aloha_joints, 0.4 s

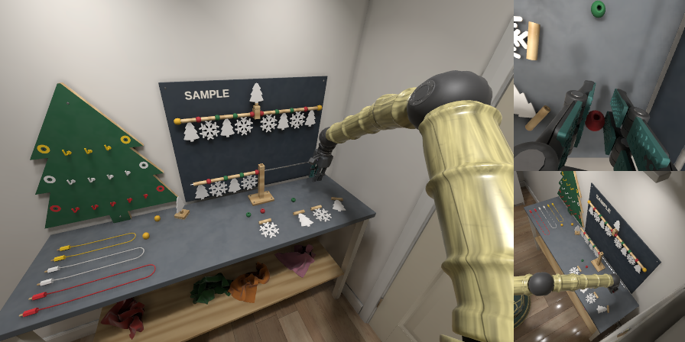R joints 125 22 11 69 -22 -46 78, 965 -397 124, 21 5 -98, 96 20 21, 22. Torso joints 560. Base. Head -6 30. Camera 140 -10 654, 86 -9 -50, -10 -99 0
[2.174, 0.376, 0.189, 1.198, -0.382, -0.811, 1.367, 0.20, 0.560, 0.000, 0.000, 0.000, -0.104, 0.526]

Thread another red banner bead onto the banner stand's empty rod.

[2.180, 0.167, -0.114, 1.213, -0.551, -0.553, 1.627, 0.17, 0.560, 0.000, 0.000, -0.001, -0.106, 0.526]
